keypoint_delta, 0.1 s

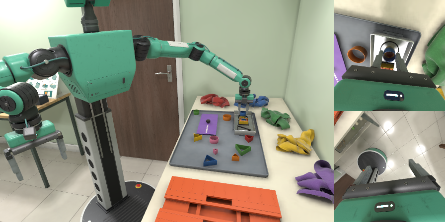R -390 359 499, 0 100 0, -69 0 -73, 110. L 471 589 1280, 0 100 -1, 96 0 -27, 36. Base. Camera 640, -3 39 92, 100 7 0

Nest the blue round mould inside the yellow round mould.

R500500500500500500500500500 L500511499496501502505501499 B500500500
